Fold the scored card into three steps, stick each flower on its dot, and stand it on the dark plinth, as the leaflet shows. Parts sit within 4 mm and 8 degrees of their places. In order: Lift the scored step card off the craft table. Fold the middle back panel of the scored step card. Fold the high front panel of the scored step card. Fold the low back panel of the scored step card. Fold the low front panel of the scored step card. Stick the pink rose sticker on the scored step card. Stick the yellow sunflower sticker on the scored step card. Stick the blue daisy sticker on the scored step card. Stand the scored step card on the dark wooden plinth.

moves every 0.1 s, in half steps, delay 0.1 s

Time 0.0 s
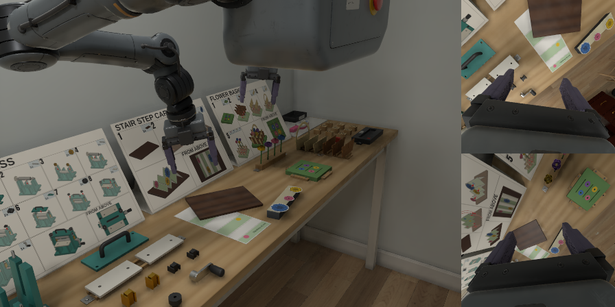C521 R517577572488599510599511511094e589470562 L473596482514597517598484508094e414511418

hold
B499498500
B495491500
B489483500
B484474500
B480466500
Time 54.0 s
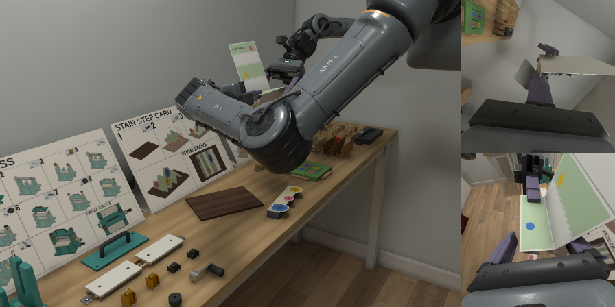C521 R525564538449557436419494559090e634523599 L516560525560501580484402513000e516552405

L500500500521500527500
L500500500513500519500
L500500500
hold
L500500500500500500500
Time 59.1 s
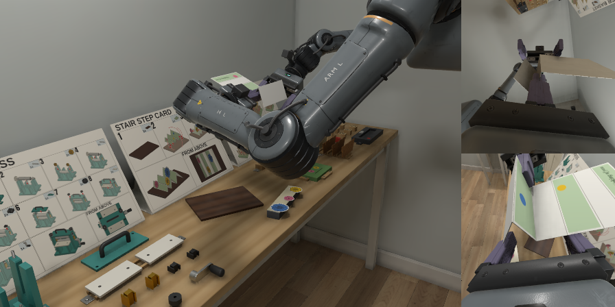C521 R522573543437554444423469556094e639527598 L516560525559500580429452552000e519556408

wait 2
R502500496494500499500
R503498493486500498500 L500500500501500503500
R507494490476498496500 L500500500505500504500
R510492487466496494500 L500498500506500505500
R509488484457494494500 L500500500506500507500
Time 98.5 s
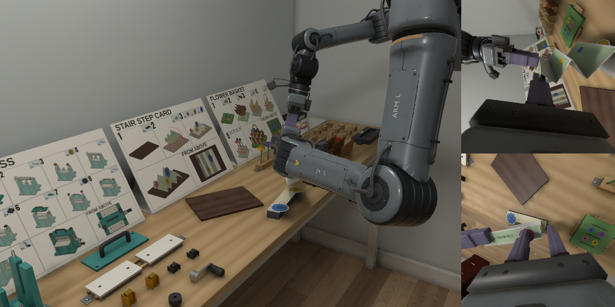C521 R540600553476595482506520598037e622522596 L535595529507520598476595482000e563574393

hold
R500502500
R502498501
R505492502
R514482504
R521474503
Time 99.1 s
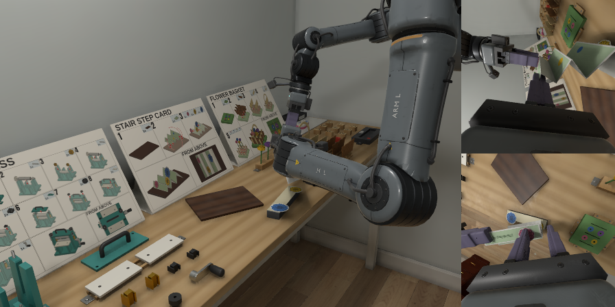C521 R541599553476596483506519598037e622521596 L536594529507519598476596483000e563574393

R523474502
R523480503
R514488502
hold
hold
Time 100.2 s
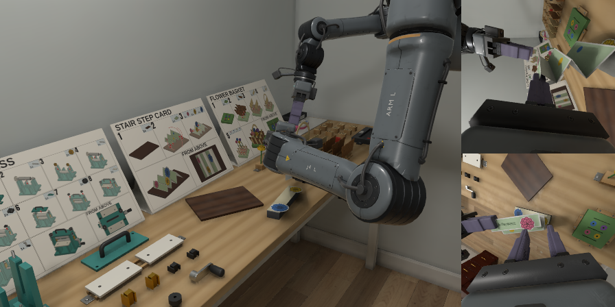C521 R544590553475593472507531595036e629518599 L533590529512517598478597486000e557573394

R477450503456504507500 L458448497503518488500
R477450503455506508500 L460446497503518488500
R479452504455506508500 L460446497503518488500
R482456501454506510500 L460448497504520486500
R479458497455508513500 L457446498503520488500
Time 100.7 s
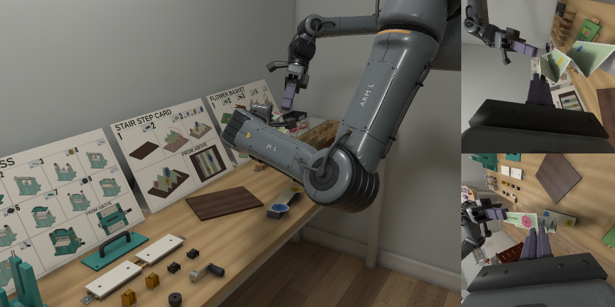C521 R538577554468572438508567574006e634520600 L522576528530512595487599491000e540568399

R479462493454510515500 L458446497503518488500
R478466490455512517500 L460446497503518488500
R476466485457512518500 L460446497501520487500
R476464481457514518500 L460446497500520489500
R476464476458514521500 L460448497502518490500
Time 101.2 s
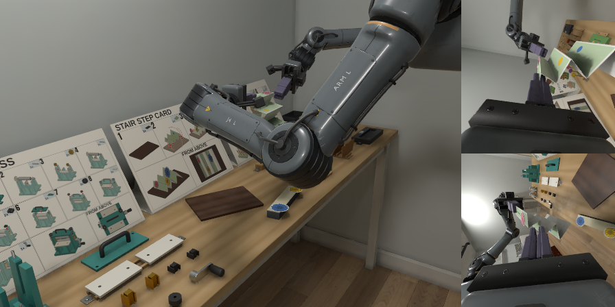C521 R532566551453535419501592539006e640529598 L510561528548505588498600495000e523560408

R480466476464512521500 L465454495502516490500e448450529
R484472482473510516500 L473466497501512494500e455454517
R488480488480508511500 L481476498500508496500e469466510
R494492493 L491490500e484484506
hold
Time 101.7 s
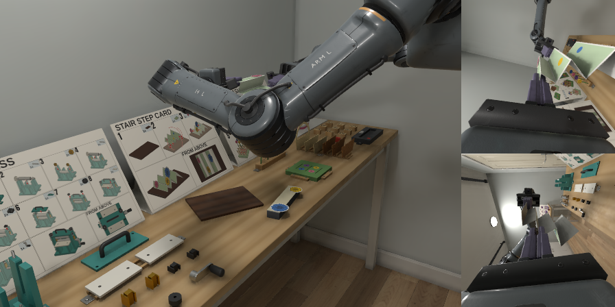C521 R526558546442502419488599510006e644541591 L501550527559500580505600496000e511548415

hold
R500500500
hold
R500500500500502500500
hold
R496500494
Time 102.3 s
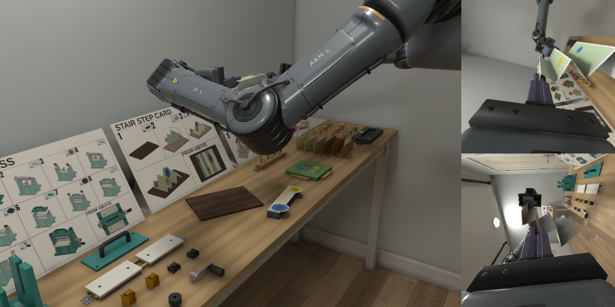C521 R526557546441500419488599510006e645542591 L501550527560500580506600496000e510548415

R491500490
R487500481
R484500477
R481500474
R482500477
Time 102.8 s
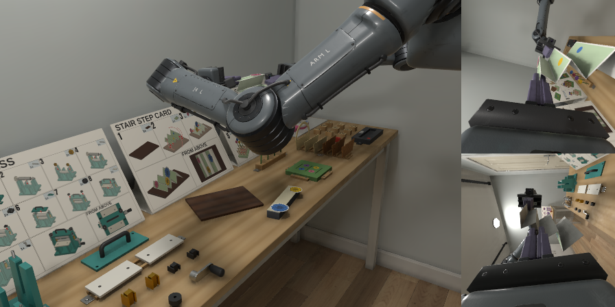C521 R523557542441500419488599509006e642543590 L501550527560500580506600496000e510548415

R487500481
R490500487
R494500493
hold
hold
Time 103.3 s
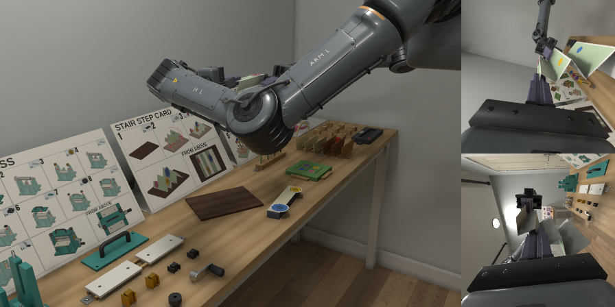C521 R520557538441500419488599509006e639545588 L501550527560500580506600496000e510548415

R500500500500500500494
hold
hold
hold
hold
R499498502497500497500
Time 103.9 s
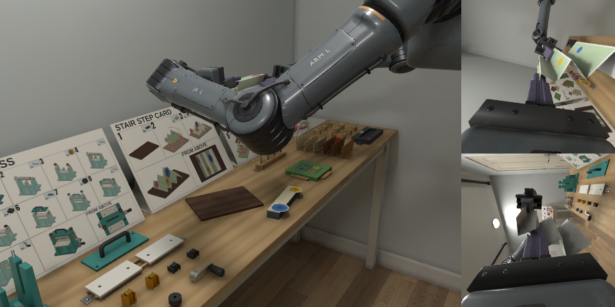C521 R520557538441500419488599509000e639545588 L501550527560500580505600496000e510548415

R499496502493500490500
R499496502489502484500
R497494501487502481500
R497496501488500482500
R497496501490500487500
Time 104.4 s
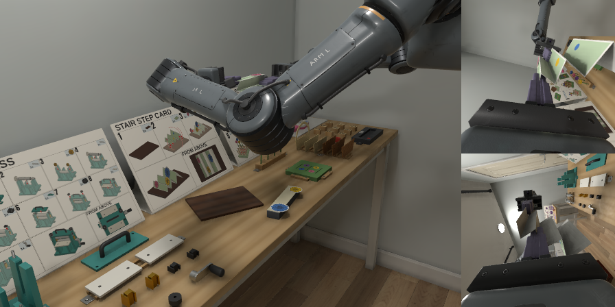C521 R520556538441500420500600501000e639545588 L501550527560500580506600496000e510548415

hold
R500500500499500497500
hold
hold
L500500500500502500510
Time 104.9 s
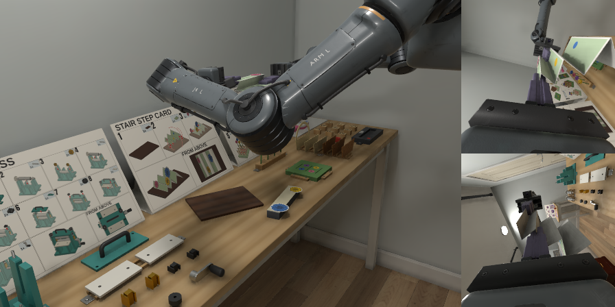C521 R519556538441500419504600497000e638546587 L501550527560500580506600496000e510548415

L500500500500502500508
hold
R500500500500500500500
R500500500 L499498497
L488498484e491488485
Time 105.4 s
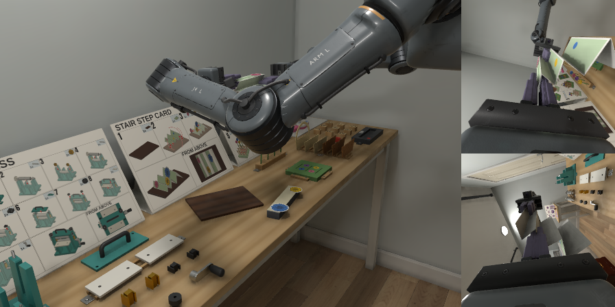C521 R519556538440500420504600497000e639546587 L501550527560500580506600496010e510547415

L476500470e487478470
L471500461e487478470
L474500464e492482479
L485500480
hold
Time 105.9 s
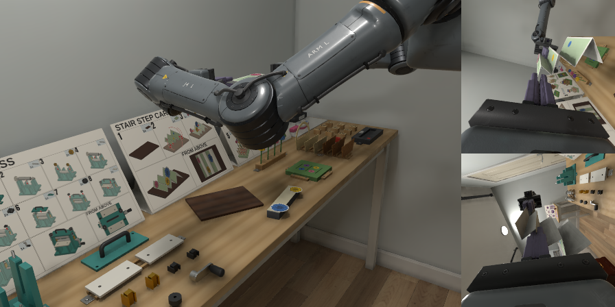C521 R519556538440500420504600497000e639546587 L495549519560500580506600496006e507543409

hold
hold
hold
R505508509502502501500 L507512503504500515540
R513518519504506502500 L516524507508502532540
R522530534504510500500 L527540512514504552540
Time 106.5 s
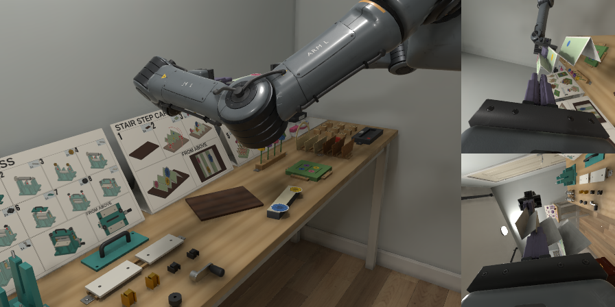C521 R520556539440501420504600498000e639546587 L495550519560502580501600497006e507542409

R526538544506514501500 L532554516521508571540
R532544551508516501500 L538564517523514582533
R535546555510516502500 L542566519523518587500
R535548555510516502500 L541566521525524588500
R533548554510516502500 L539566520523530587500
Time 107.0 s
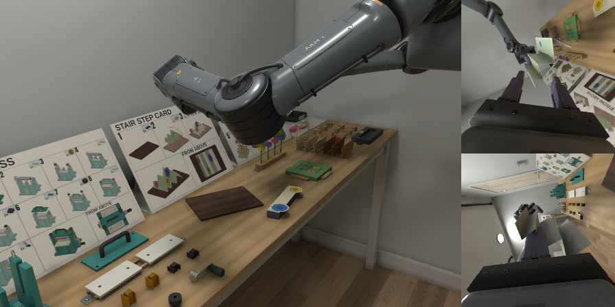C521 R527567551430505429503600504000e652546588 L505565524558527576439577519056e506540407

R533548554510516502500 L538566517521536586500
R534548557508516501500 L540566518518542582500
R537548556509516500500 L540566518517546580500
R537548556511516500500 L538566517516550577500
R535548555511516500500 L539564515513556574500
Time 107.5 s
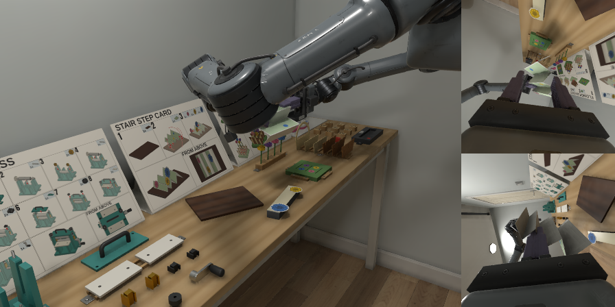C521 R537581566420510441503599513000e664544588 L516584529550558565418507557056e503537413

R533548554511516500500 L537564516512560571500
R534548557511516500500 L538564517509564568500
R535548555511516500500 L539564515507568564500
R535546555511516500500 L537562514504572561500e498482578
R532544551509514500500 L537562514501574557500e504480585
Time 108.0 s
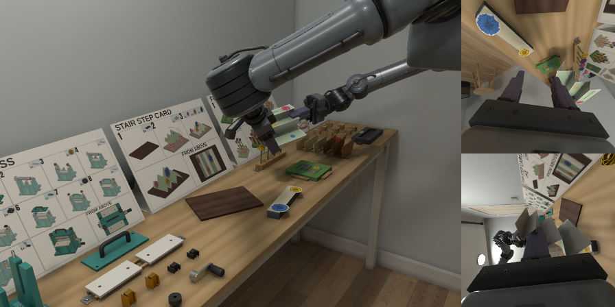C521 R547594582412515455505597523000e672544586 L527602533536581546476460589056e501534428

R526534540507512499500 L537562516498576554500
R516522527504508500500 L539562515493580550500
R510514513503504499500 L538562513489582543500
R502504505 L537560514489584539500
L536558514485584535500
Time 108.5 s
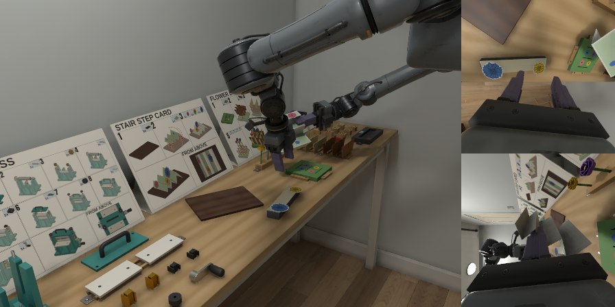C521 R553602591408518464508596528000e675544585 L537620537518596522561472574056e506530455

L534558513483580529500
L529560513486566522500
R501500498 L521560507488548517500
L512552503491526509500
L505544502497510503500
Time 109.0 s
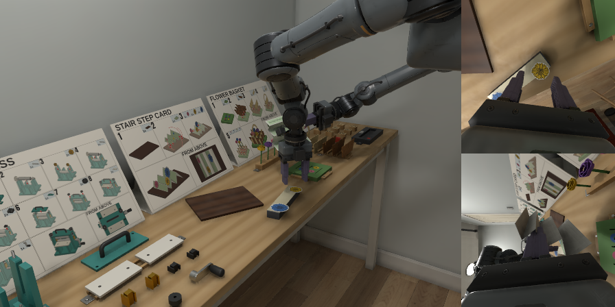C521 R553602591408518464508596528000e675544585 L546637541501600501598499519056e525530480

L500530500
L500518500
hold
L500504500
hold
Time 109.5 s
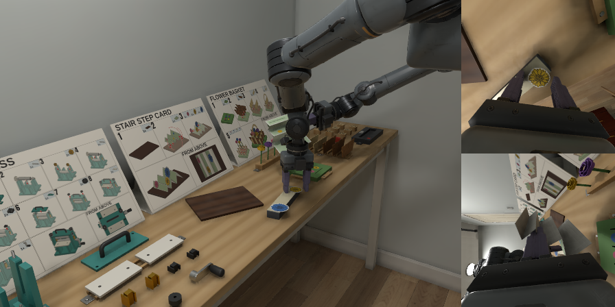C521 R553602591408518464508596528000e675544585 L546643541499600500599501515056e531533482

hold
L500502500500502500482
L500500500
L500500500501500498500
hold
hold
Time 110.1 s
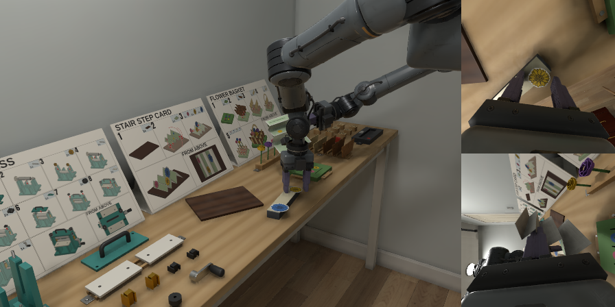C521 R553602591408518464508596528000e675544585 L546643541499600500599501514048e530533482

hold
hold
hold
hold
L500492500
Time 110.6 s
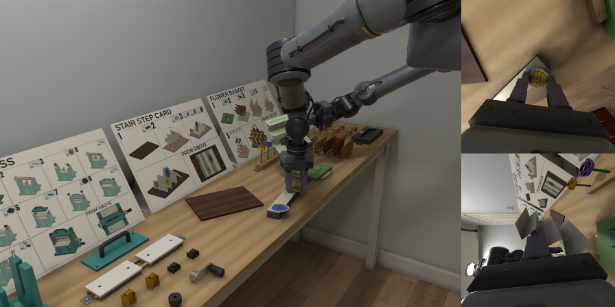C521 R553602591408518464508596528000e675544585 L546643541499600500599501514038e530533482

L500482500
L496470498
R498500499 L494464495503498499500
R498500495 L485460489504496500500
R495500491 L475462482505494498500
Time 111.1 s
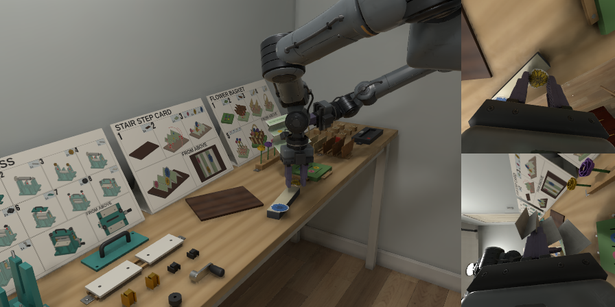C521 R553602591408518464508596528000e675544585 L546637541500600501599500515038e526530480

R493500486 L468464479506494496500
R489500480 L465466476508494497500
R484502471 L463466475508494497500
R481500463 L463466475509492495500
R477500457 L463466475509492495500
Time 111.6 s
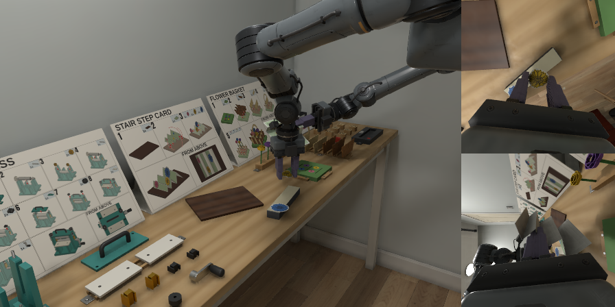C521 R550602586408518464508596528000e674545584 L537627535502600508598497521038e512524468

R474500449 L463466475508492497500
R471500441 L463466475508494497500
R467500435 L463468475507494494500
R463502426 L463466475507492494500e471476448
R459500420 L463466475508492497500e473476447
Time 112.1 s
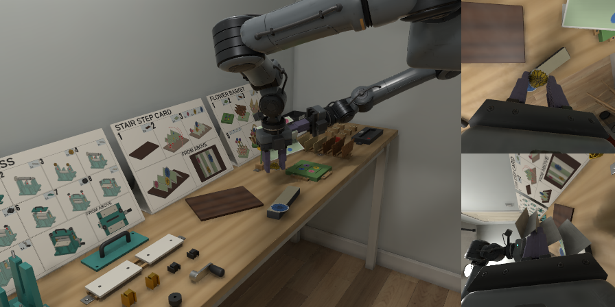C521 R543602572408518464508596528000e672550581 L527618528505599516596491527038e501519453

R456500412 L463466475508494497500e476480441
R452500406 L464466473509494495500e478482440
R449500403 L463466475509492495500
R452500406 L463468479507492494500
R463500426 L469476491506496496500
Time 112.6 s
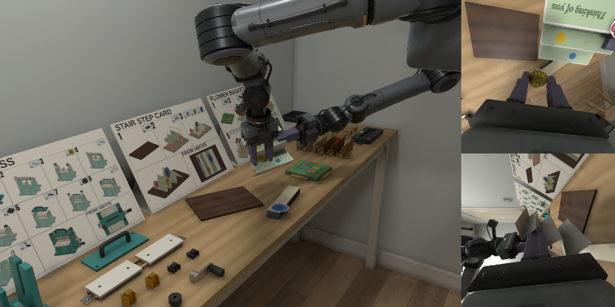C521 R530602547408518464508596528000e664560573 L516608520507597524593485533038e495513437

R476500450 L475486502503498497500
R491500476 L483496514503498499500
R498500495 L488504523
L492506523
L497504516
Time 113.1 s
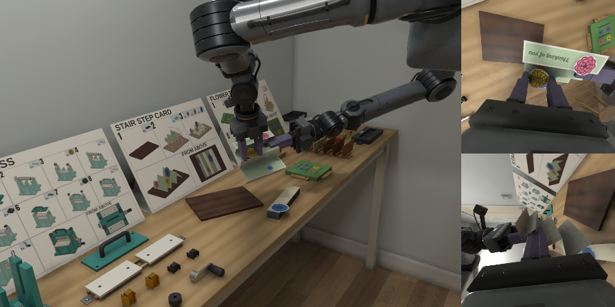C521 R524602535408518464508596528000e659564568 L510605522508596528592482535038e494512434

L497502507
hold
R500500500
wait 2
L500500504
L499502506498498499500
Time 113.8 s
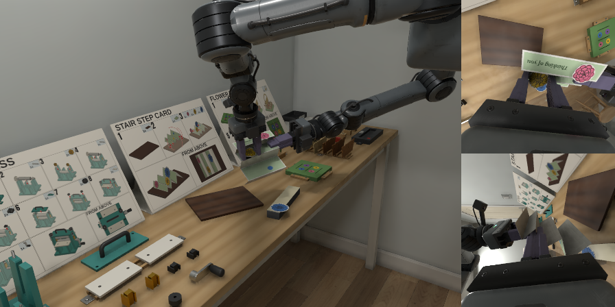C521 R524602535408518464508596528000e659564568 L509605524508596528592482535038e494512436

L500504509499498497500
L500504509
L500504504
L499504502
hold
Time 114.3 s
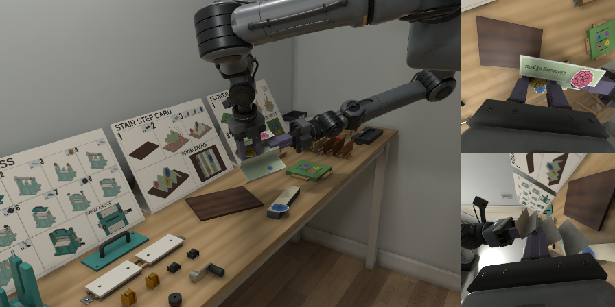C521 R524602535408518464508596528000e659564568 L509606526509596528591481536038e495513438

hold
hold
L500500500500498500509
hold
hold
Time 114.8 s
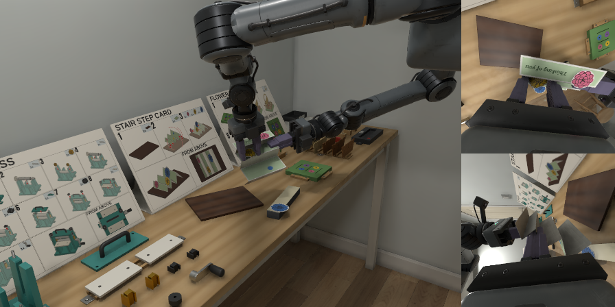C521 R524602535408519464509596528000e659564568 L509606526509596528591481536038e495513438

hold
hold
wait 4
L500496500
L501492498
L499492497
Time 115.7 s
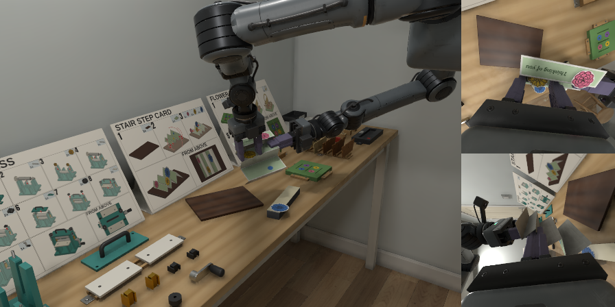C521 R524602535408519464508596528000e659564568 L509606526509596528591481536047e495513438

L494496495
L485500494
L478504490
L473506488
L475508491
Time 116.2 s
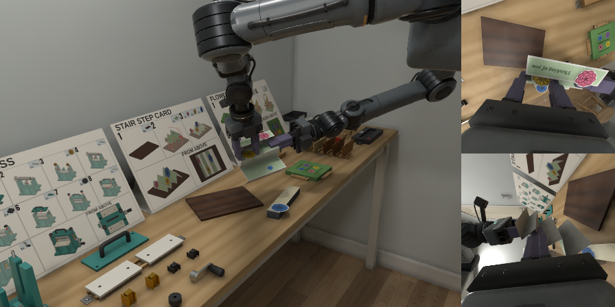C521 R524602535408518464508596528000e659564568 L506605524509596528591481536047e494512436

L485510495
L494510499
L499510502
L499508502
hold
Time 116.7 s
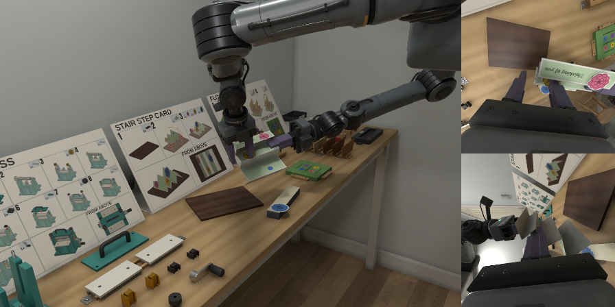C521 R524603535408519465509596528000e659564568 L503608523509596528591481536047e494513436

hold
hold
L500504500
hold
hold
L500504500
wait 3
L498498499
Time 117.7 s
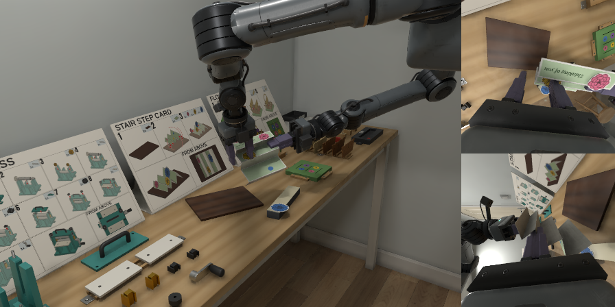C521 R524603535409520465510595529000e659564569 L503608523509596528591481536047e494513436

L498490495
L501482487
L504476480
L504474476
L503476477
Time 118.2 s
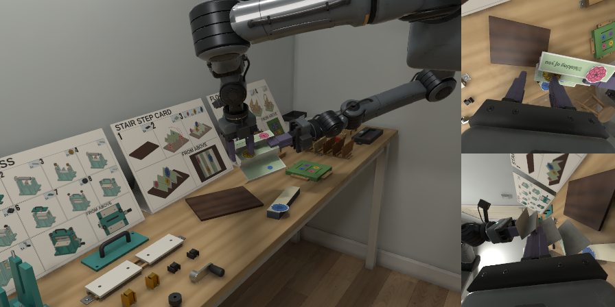C521 R524602535408518464508596528000e659564568 L503604520509596528591481536047e494511432

L502486486
hold
hold
hold
R499490502497496501500 L502494501503496493461
R498478505496492500500 L503486499509490484500
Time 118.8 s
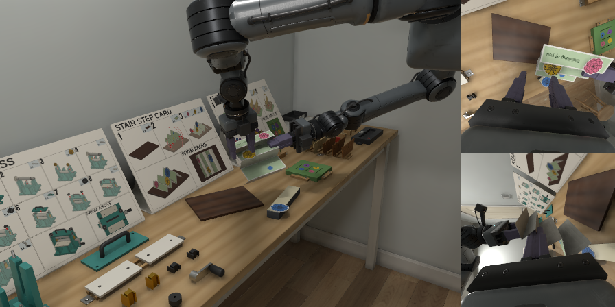C521 R524602535408518464508596528000e659564568 L503601517509596528591481537047e493509429

R493464510492488499500 L503472497517482477500
R492452512487484499500 L505460494525474469500
R492444514486482498500 L504454491529470465500e507506405
R492442514486480498500 L504450486532468462500
R492440514486478498500 L506450487534466463500
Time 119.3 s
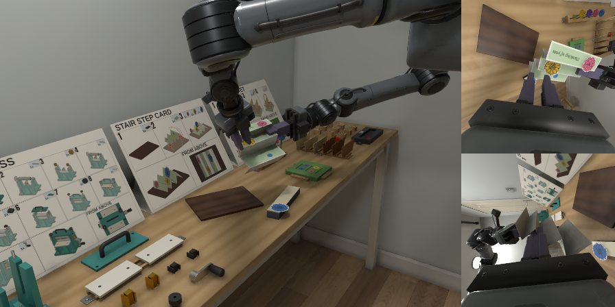C521 R522592538414515452506598520000e656560575 L505593516523585547575454547011e493511412

R494440515486478498500 L508454486535464465500
R493440516486478498500 L513456490538462469500
R493440516486478498500 L516458494540460470500
R493440516486478496500 L517460497541460472500
R494440515486478496500 L519458496542460475500
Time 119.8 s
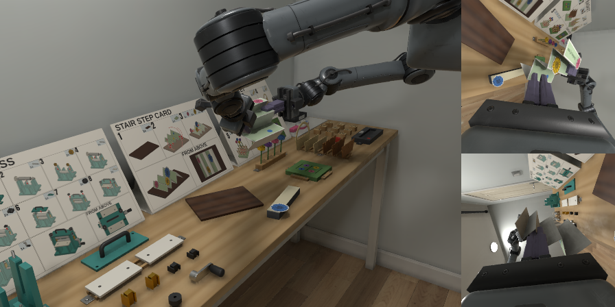C521 R520575542426509433505600507000e648552583 L507580513523555580538419545006e502516386

R494438515488478497500 L521454496543458477500
R493440516488478497500 L522452495544456480500
R493444516489480495500 L521454496542458484500
R494448515489482495500 L519458497539460487500
R496460509493486497500 L513466499531468490500e514546513
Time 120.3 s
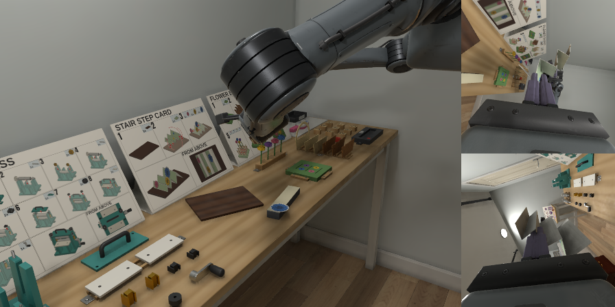C521 R519558546441503419509600497000e636544589 L513567512495516599507402517006e511523375

R497474507495490498500 L509478500520478494500
R498486504 L506488501511488496500
R500496500500498500500
hold
hold
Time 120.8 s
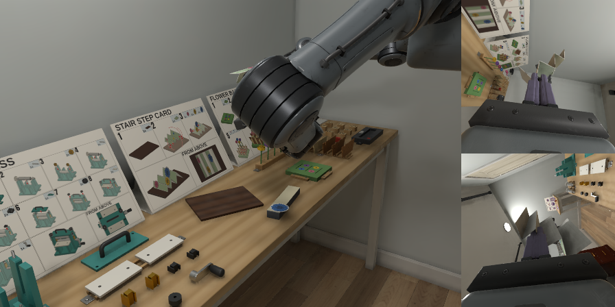C521 R518552548448500415512599493000e631539590 L515561512478501598499400501006e513531377

L498504504503500503500
L498506510504500506500
L496502514503500503500
L496500518
L494500524
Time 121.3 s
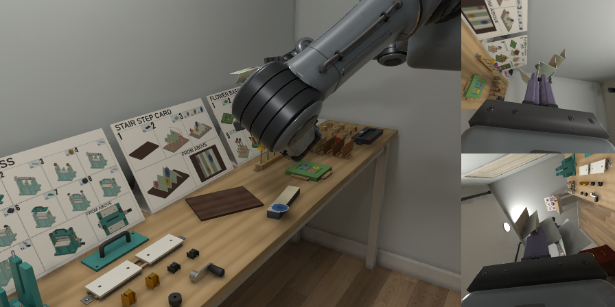C521 R518552548448500414511599493000e631539590 L515562514478498598502400499006e513533379

L492500532
L492498534
L492498532
L499498528
L497500521
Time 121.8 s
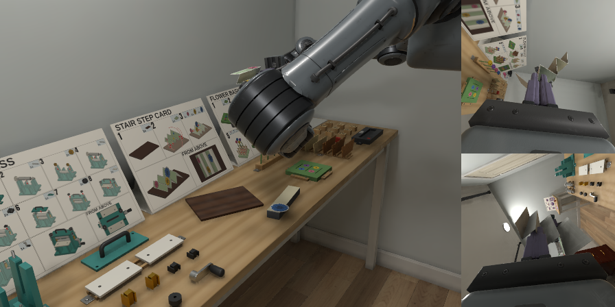C521 R518552548448501414512599494000e631539591 L513562521478498598502400499006e512537385

L498500510
hold
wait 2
L500500500500500500494
hold
hold
